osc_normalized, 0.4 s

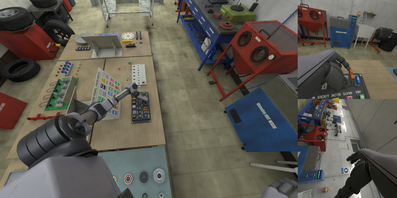R 509 -375 1270, 72 -62 -30, 67 53 52, 96, tips 15 -12 123, 26 105 124, 5 106 125, -16 106 122, -40 102 103. L 397 351 946, -37 -57 -73, -89 43 11, 12, tips 14 -28 124, 22 -66 126, 5 -45 63, -12 -43 56, -28 -40 51. Base. Camera 201 51 1763, 31 38 -87, 78 -63 0

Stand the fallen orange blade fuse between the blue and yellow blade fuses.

[0.000, 0.000, 0.000, 0.000, 0.000, 0.000, -1.00, 0.000, 0.000, 0.000, 0.000, 0.000, 0.000, 0.000, 0.000, 0.000, 0.000, 0.000, 0.000, 0.000, 0.000, 0.000, 0.020, 0.009, -0.156, -0.019, 0.042, 0.025, 1.00, 0.001, -0.020, -0.010, 0.000, 0.015, -0.009, 0.000, 0.000, 0.000, 0.000, 0.000, 0.000, 0.000, 0.000, 0.000, 0.000, 0.000, 0.000]
